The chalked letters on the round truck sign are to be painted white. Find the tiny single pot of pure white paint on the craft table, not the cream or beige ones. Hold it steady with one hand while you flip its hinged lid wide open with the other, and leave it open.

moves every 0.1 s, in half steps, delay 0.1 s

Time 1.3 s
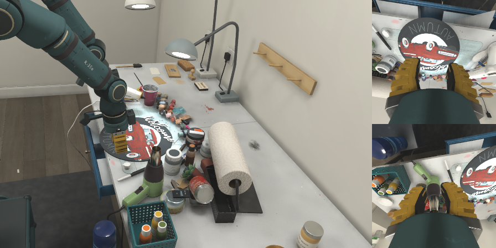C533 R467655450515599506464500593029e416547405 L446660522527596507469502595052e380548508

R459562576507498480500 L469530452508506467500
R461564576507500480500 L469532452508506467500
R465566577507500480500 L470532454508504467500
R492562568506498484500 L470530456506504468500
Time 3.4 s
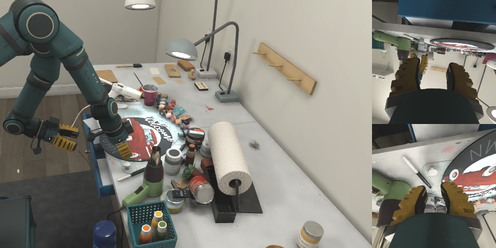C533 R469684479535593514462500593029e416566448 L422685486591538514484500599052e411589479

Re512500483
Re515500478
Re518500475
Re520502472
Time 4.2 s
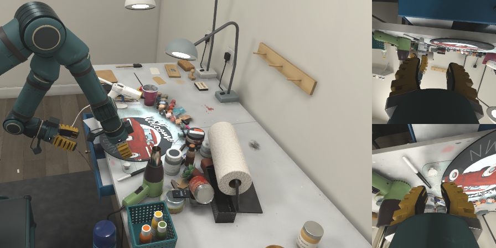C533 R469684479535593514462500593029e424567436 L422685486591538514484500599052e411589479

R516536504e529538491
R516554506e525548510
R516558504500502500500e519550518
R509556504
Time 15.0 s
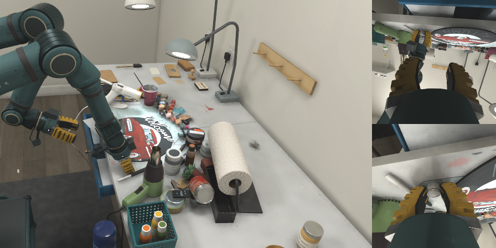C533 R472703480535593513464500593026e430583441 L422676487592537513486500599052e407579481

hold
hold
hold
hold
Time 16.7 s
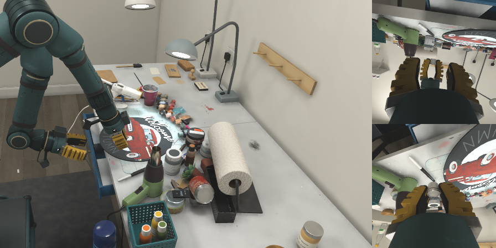C533 R465672477537593508478500598019e420558429 L438678465590533528471500596052e406580467

R498488499500504500500 L560494500500490500500
L549492506
L537494507500496500500
L524496504
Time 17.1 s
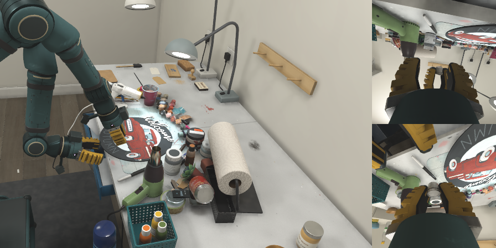C533 R465669477537593507481500598019e420557429 L449677464589532533465500594052e406579468

hold
hold
hold
hold
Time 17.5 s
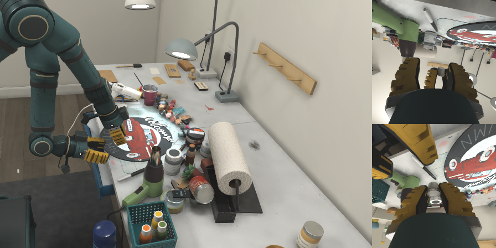C533 R465669477537593507481500598019e420557429 L452676465588532534464500593052e406579469

hold
hold
hold
hold
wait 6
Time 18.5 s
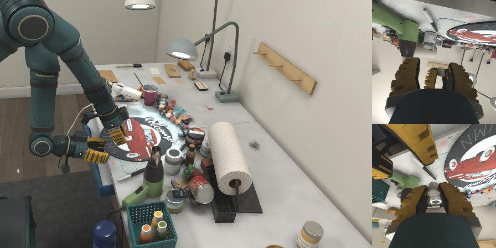C533 R465669477537593507481500598019e420557429 L452676465588532534464500593052e406579469

hold
hold
hold
hold
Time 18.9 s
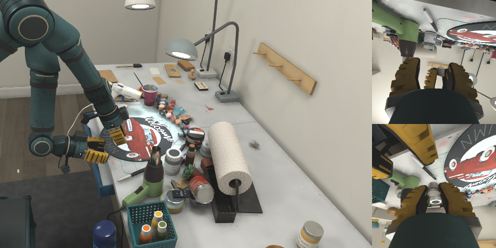C533 R465669477537593507481500598019e420557429 L452676465588532534464500593052e406579469

hold
hold
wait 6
L509498504505498486500
L520496505511500470500
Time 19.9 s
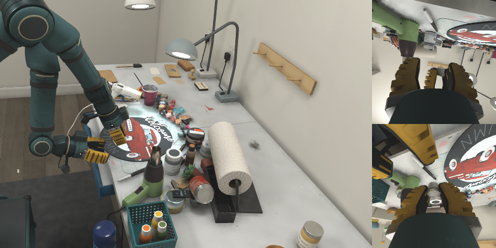C533 R465669477537593507481500598019e420557429 L452676465589532534464500593052e406580468

L526496504514500464500
L523494502514500464500
L522492505514500464500
L522492505514500466500
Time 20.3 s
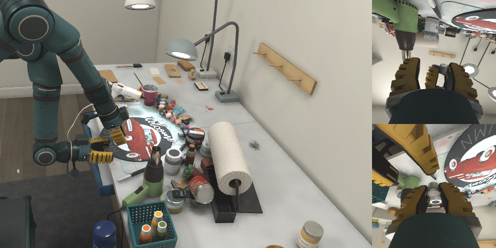C533 R465669477537593507481500598019e420557429 L457675466593506536464500593052e409591462

L518494506508500475500
L513494503505500488500
R498500500 L509494502
L506494500
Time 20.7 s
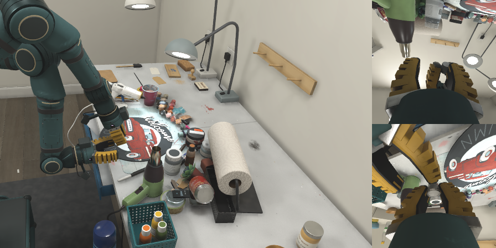C533 R465669477537593507481500598019e420557429 L460674467593490536464500593052e409595460

L504496499
L502494500
L500494500
L500492500
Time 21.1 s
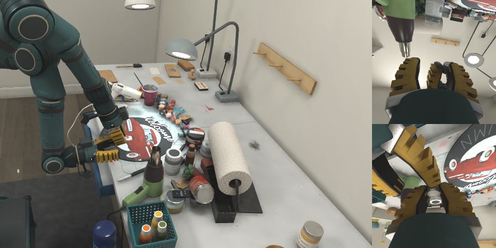C533 R465669477537593507481500598019e419557429 L461673467593490536464500593052e409594460

L500492500498502500500
L500492500497500505500
L500492500494500516500
L498494499492500525500
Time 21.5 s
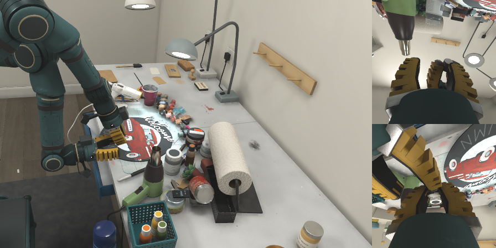C533 R465669477537593507481500598018e420557429 L461671467593491536464500593052e409592461

L496494499489500530500
L496496499489500530500
L498496500493500520500
L500498500
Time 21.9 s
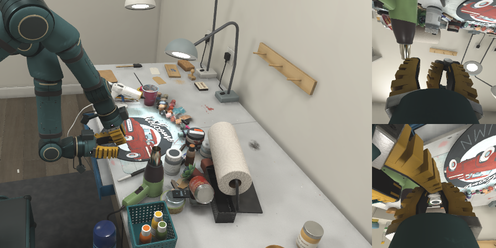C533 R465669477537593507481500598018e420557429 L460670467593512536464500593052e406582466

hold
hold
hold
hold
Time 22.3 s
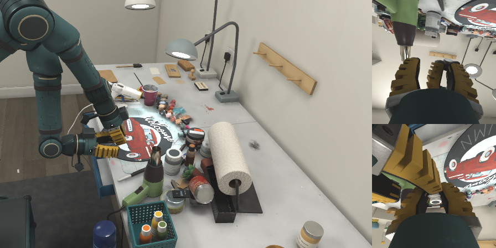C533 R465669477537593507481500598018e420557429 L460670467592516536464500593052e406580467

hold
hold
hold
hold
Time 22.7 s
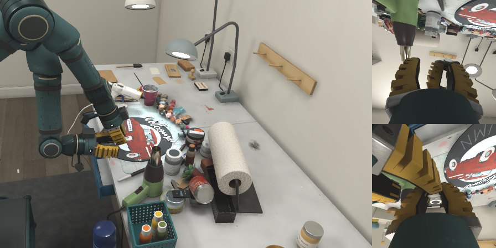C533 R465669477537593507481500598018e420557429 L460670467592516536464500593052e406580467

hold
hold
hold
hold
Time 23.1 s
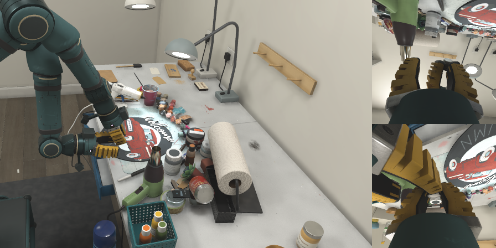C533 R465669477537593507481500598018e420557429 L460670467592516536464500593052e406580467

hold
hold
hold
hold
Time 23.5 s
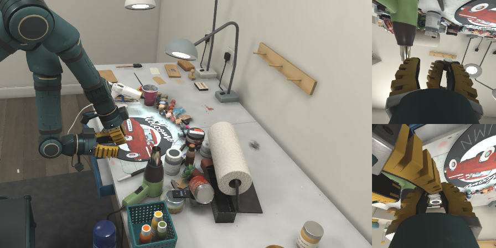C533 R465669477537593507481500598018e420557429 L460670467592516536464500593052e406580467

hold
hold
hold
hold
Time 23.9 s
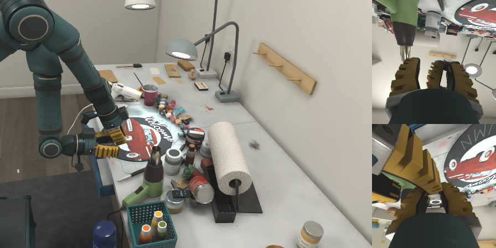C533 R465669477537593507481500598018e420557429 L460670467592516536464500593052e406580467

hold
hold
hold
L485508498498500507500e500496510
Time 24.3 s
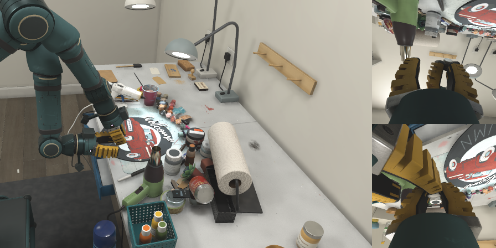C533 R465669477537593507481500598018e420557429 L460670467592516536464500593052e406580467

L470516495495500514500
L466522494492500516500
L471524493492500518500
L478522495494500516500
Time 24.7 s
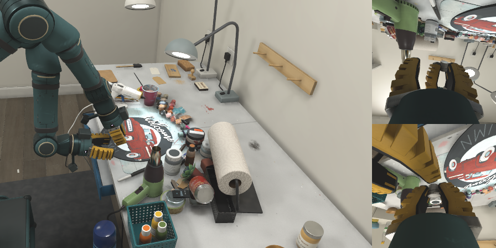C533 R465669477537593507481500598018e419557429 L456673466591524535464500593052e406579468

L483518498497500511500
L491510498
hold
hold
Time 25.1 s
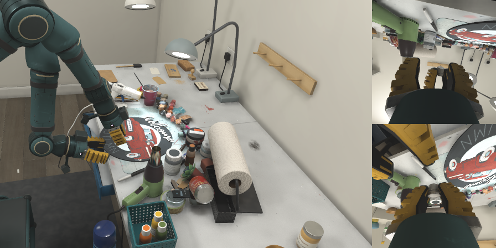C533 R465669477537593507481500598018e419557429 L452677465588532534464500593052e406579469

hold
L468504496500504500500
R502504500500498500500 L435510494500510500500
R507520502500486500500 L413510507499514502500
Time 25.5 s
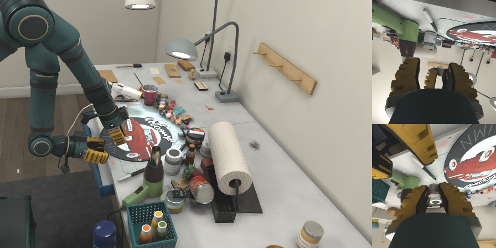C533 R465669477537593507481500598018e419557429 L450677465589532533465500594052e406579469

R514540507500474500500 L415504530499516502500
R518554508500468500500 L425498556499516504500
R520558507500466500500 L436494574499516504500
R516558508500464500500e533546502 L449492575499514504500
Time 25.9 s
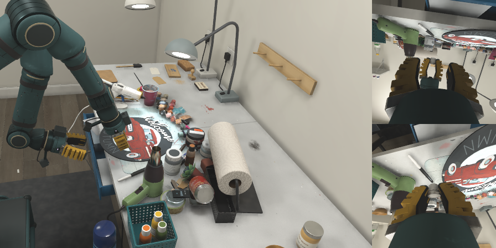C533 R467678478535593513463500593018e425564431 L431678472591535522477500597052e406579473

R516560506502466500500 L455494567499512504500
R512564505502470500500 L466496554500508502500
R509568504500476500500 L476498543500506502500
R505564503500482500500 L487500524500504500500
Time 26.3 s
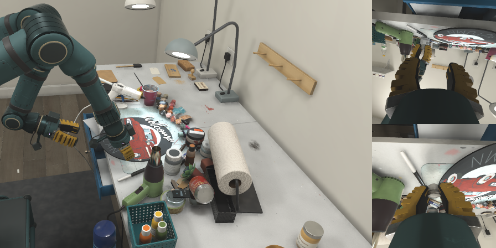C533 R470691479531593521443500582018e430575433 L422676485592537515484500599052e407579480

R502554501500486500500
R500538500502490500500
R500526500502494500500
R502514500
